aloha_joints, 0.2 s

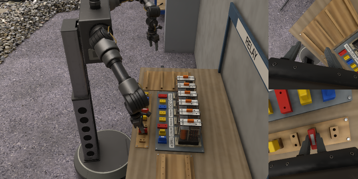R joints 43 58 -121 116 1 -58 -63, 270 -356 35, 30 -6 -95, -21 -98 0, 17. L joints 94 42 -112 120 -72 -13 8, 454 290 267, 9 4 -99, 38 -93 0, 71. Torso joints 904. Base. Camera 102 -1559 1255, 8 80 -60, 99 -12 -3
[1.632, 0.731, -1.962, 2.089, -1.259, -0.232, 0.144, 0.64, 0.749, 1.011, -2.110, 2.023, 0.016, -1.016, -1.108, 0.15, 0.904, 0.000, 0.000, 0.000]

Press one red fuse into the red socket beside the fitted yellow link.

[1.632, 0.731, -1.962, 2.088, -1.258, -0.232, 0.143, 0.64, 0.804, 1.040, -2.075, 2.094, -0.135, -1.044, -1.011, 0.07, 0.904, 0.000, 0.000, 0.000]
